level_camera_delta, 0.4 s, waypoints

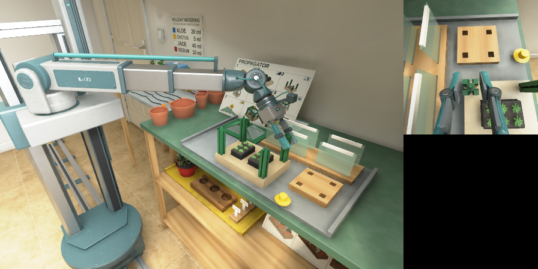R 266 401 635, 44 74 -50, -75 -1 -66, 28. Base. Camera 1343, -2 49 87, 100 4 0

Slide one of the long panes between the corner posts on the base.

R500491500500500500509 B500500500
